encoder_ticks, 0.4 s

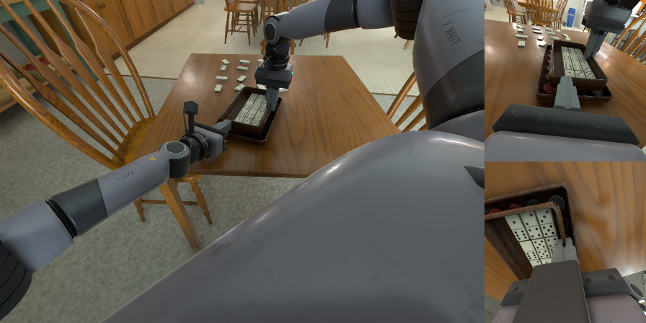R joints -60 135 31 67 125 -69 61, 516 -456 50, -1 -1 -100, -84 -54 2, 4. L joints 73 -15 -101 53 -17 -6 -80, 515 -283 48, 41 -88 -24, -90 -43 1, 0. Torso joints 211. Camera 122 -47 403, 54 -40 -74, -60 -80 0
1369,3581,2402,2815,3469,1267,2744,4,2882,1879,897,2654,1853,1979,1138,0,211

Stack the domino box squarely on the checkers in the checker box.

1353,3583,2406,2817,3467,1283,2736,0,2850,1874,921,2638,1822,1987,1122,0,211
